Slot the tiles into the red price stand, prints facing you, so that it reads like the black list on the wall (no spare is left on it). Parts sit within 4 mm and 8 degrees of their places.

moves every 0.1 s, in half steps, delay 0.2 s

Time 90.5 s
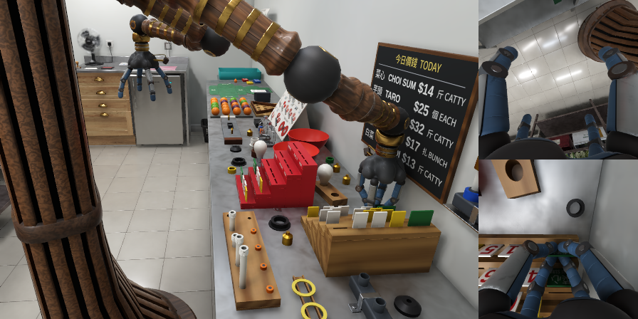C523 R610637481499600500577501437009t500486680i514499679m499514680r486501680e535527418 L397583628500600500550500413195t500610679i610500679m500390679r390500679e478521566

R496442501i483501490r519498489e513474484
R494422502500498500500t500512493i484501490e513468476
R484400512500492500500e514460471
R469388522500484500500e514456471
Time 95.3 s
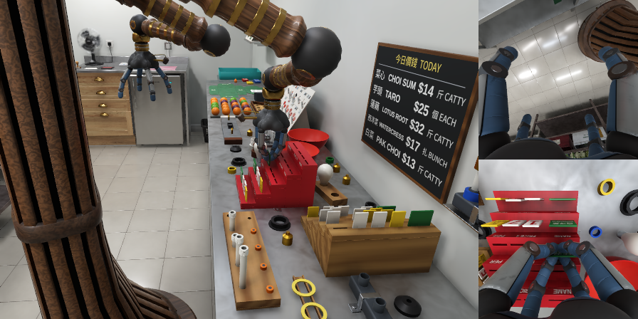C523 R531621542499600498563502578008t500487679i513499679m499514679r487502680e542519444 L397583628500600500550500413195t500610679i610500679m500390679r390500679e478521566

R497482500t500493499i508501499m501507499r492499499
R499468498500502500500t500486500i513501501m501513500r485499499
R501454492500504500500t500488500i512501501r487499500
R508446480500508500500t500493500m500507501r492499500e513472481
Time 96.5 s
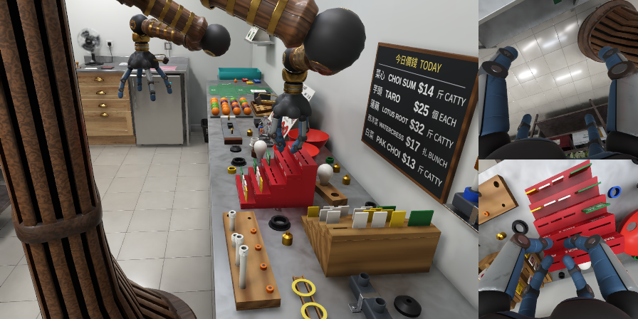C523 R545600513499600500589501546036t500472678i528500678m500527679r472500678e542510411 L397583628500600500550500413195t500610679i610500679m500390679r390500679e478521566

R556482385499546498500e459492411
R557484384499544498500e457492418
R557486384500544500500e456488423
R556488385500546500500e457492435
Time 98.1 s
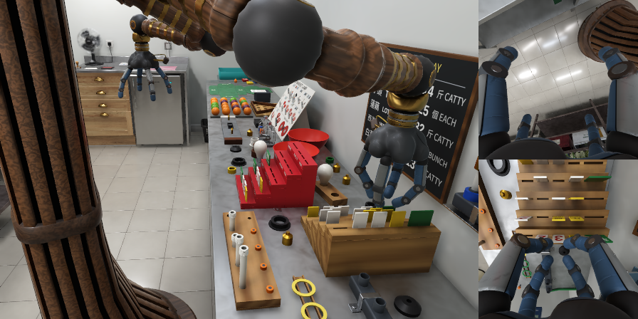C523 R590598428500600501577501436036t500472678i528500678m500527679r472500678e511508361 L397583628500600500550500413195t500610679i610500679m500390679r390500679e478521566

R496502501t500502500i498500500m500498500r502500500
R495516503t500504500i496500500m500495500r504500500
R497530507497500500500
R497540507t500504500i496500500m500495500r504500500
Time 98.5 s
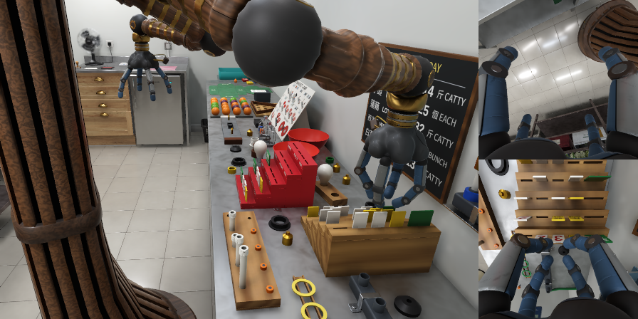C523 R589599428500600501577500436036t500472678i527500678m500527679r472500678e511508361 L397583628500600500550500413195t500610679i610500679m500390679r390500679e478521566

R498544504t500504500i496500500m500495500r504500500
R497538502t500504500i496500500m500495500r504500500e504516512
R496526501t500504500i495500500m500495500r504500500
R497512500t500504500i495500500m500495500r504500500
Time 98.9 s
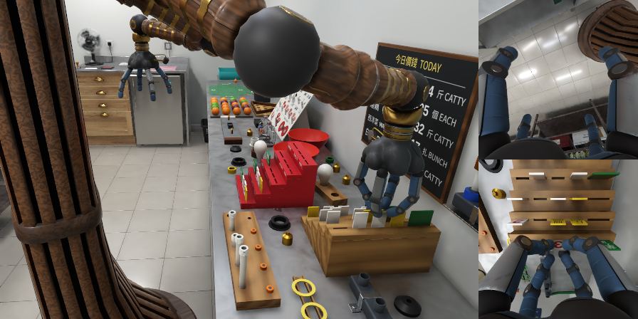C523 R590607429500600499577500436025t500477678i523500679m500522679r477500678e512512364 L397583628500600500550500413195t500610679i610500679m500390679r390500679e478521566

Rt500504500i495500500m500495500r504500500
Rt500504500i495500500m500494500r504500500
Rt500504500i495500500m500494499r505500500
Rt500504500i495500500m500499499r505500500
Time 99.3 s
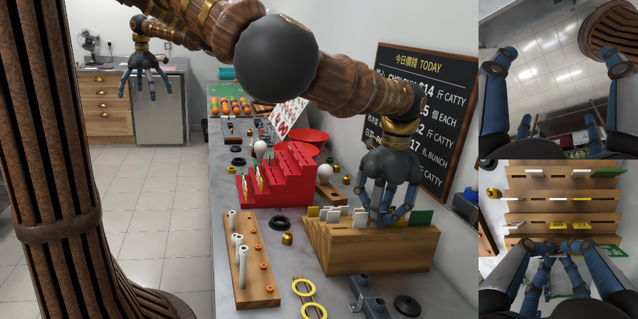C523 R590612429500600499577499436013t500483678i517500679m500515679r482500679e512514364 L397583628500600500550500413195t500610679i610500679m500390679r390500679e478522566

Rt500499500i500500499r505500500
R496496501t500501499i497500498m501496498r502500499
R496490501t500505497i491500495m501488495r507500495
R497478500t500510495i484501492m501483492r513500492
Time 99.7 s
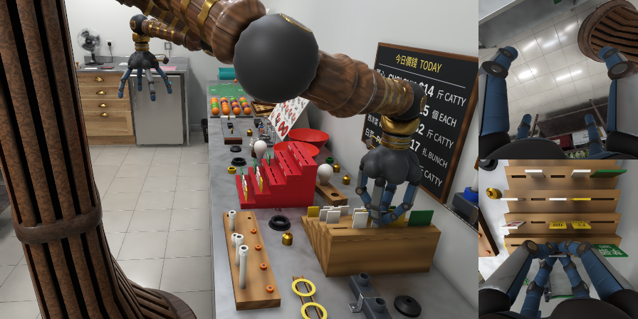C523 R590611429500600499577499436010t500485679i515500680m499515679r485500679e512514364 L397583628500600500550500413195t500610679i610500679m500390679r390500679e478522566

R498468501t500512493i481501489m501481489r516500490
R495456506500498500500i483502490
R489446512500494500500i484503490r516499490e509474496
R474448540500482500500e516474501
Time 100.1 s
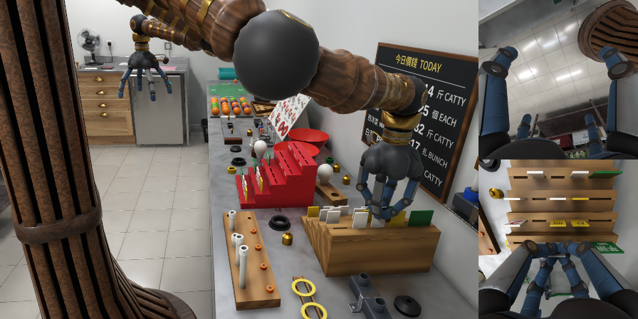C523 R590608429500600499577499436005t500487678i512498678m499511679r487500678e512512363 L397583628500600500550500413195t500610679i610500679m500390679r390500679e478522566

R458458569500470500500r515499491e522480511
R445470592500460500500e529488521
R439476604501454502500e537492532
R436484607500452503500e543494540
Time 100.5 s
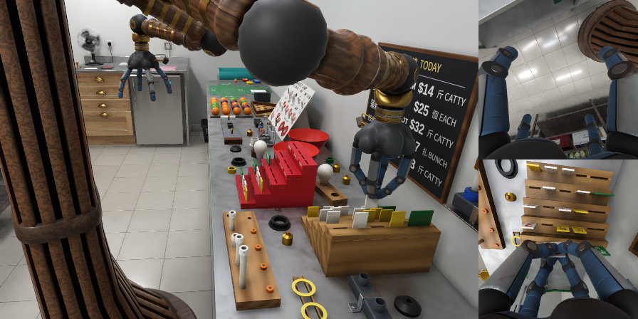C523 R585597437501600499585499447004t500487677i512499678m498511678r487500678e514507363 L397583628500600500550500413195t500610679i610500679m500390679r390500679e478521566

R436488607498450501500e546496548
R434494608500450500500e548496554
R434496611501452502500e549500563
R435498609501452502500i484504491m503483490r515498491e550504570
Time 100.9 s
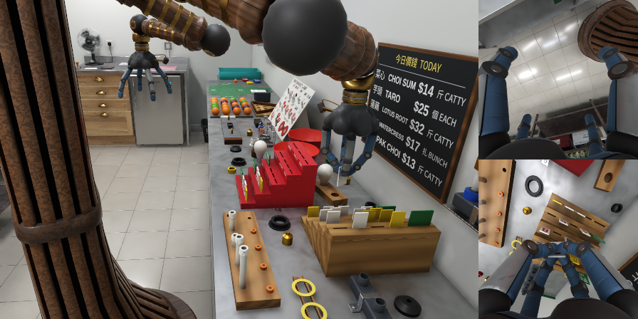C523 R571594460501600499598499481004t500487677i512499678m498511678r487500678e522505370 L397583628500600500550500413195t500610679i610500679m500390679r390500679e478521566

R434502608501450502500e550504577
R434504608501450502500
R435504609500452500500
R435508609500452500500e543508599
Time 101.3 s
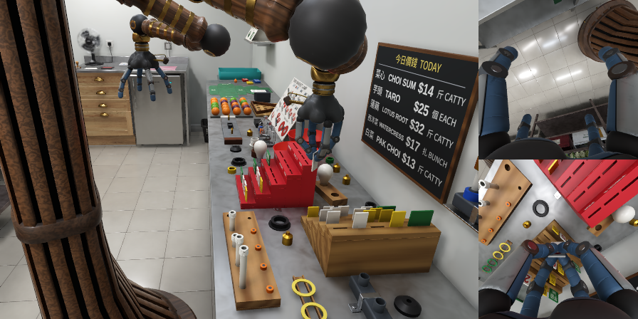C523 R557594484500600499598500519004t500487677i512499678m499511679r487500678e533505385 L397583628500600500550500413195t500610679i610500679m500390679r390500679e478521566

R436512607501452502500e538506603
R438516603501452502500e531508606
R440520599502456499500i484505490m503483489e522512604
R450524582502464499500e513514588
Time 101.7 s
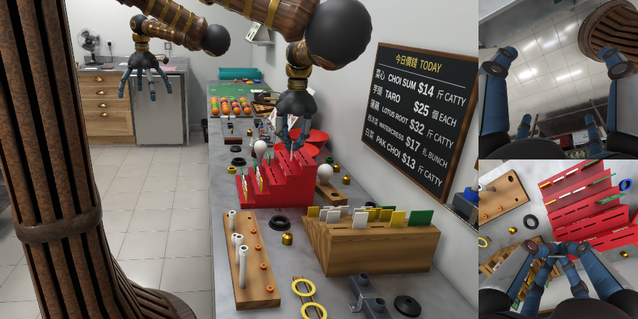C523 R542597511500600499582501557004t500487677i512499678m499511679r487500678e544507412 L397583628500600500550500413195t500610679i610500679m500390679r390500679e478521566

R463528558501472502500e507514569
R477528533501484502500
R489524515502492499500
R495514503
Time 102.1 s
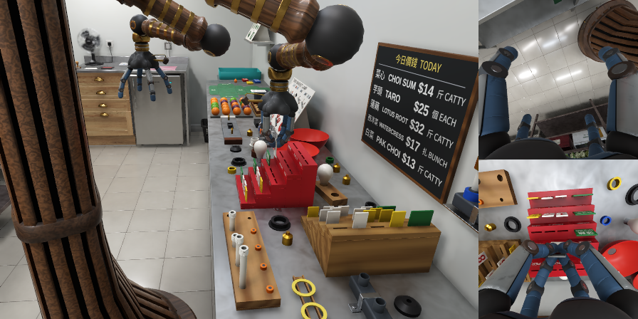C523 R533602526500600499566501575004t500487677i512499678m498511678r487500678e546509426 L397583628500600500550500413195t500610679i610500679m500390679r390500679e478521566

hold
Ri485506491r515497491
hold
R499500498
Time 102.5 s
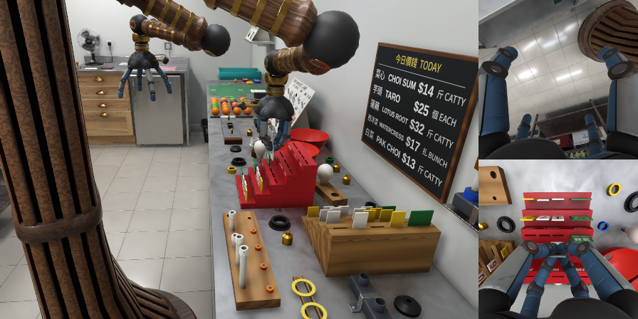C523 R532606528501600499563500577004t500487677i512499678m498511678r487500678e545511428 L397583628500600500550500413195t500610679i610500679m500390679r390500679e478521566

R500512500500500503500
R500528500500502503500
R498536501
R497536500
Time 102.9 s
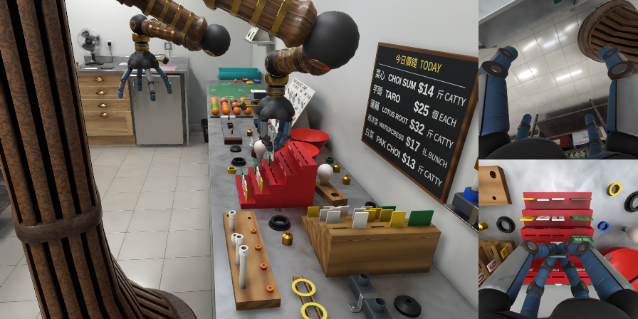C523 R532607528500600499563501577004t500487677i512499678m498511678r487500678e545512428 L397583628500600500550500413195t500610679i610500679m500390679r390500679e478521566

R497530500
R497522500
R497518500e500504510
R497516500i485507491m504483490
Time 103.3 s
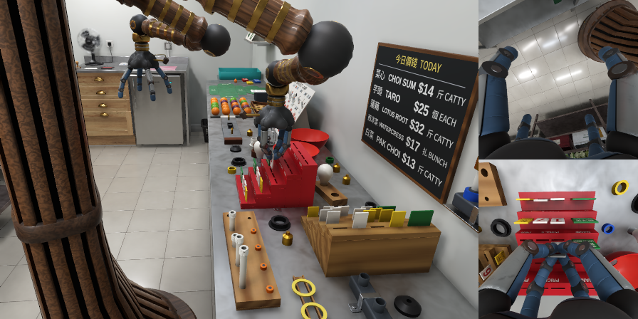C523 R532615528499600499564501577004t500487677i512499678m498511678r487500678e543517429 L397583628500600500550500413195t500610679i610500679m500390679r390500679e478521566

R499516498
R499516498
R499510498
hold
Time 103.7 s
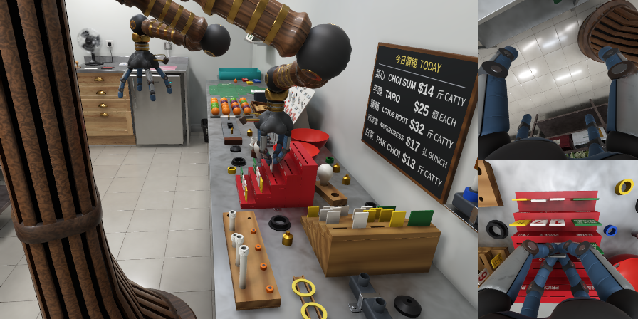C523 R532619528499600499564501577005t500487677i512499678m498511679r487500678e542518430 L397583628500600500550500413195t500610679i610500679m500390679r390500679e478522566

hold
R497498500t500507496i488504493m504487492r512497493
R497500500t500503499i496502498m501495498r504499498
Rt500499500i501500500m500501500r499500500
Rt500499500i501500500m500501500r499500500
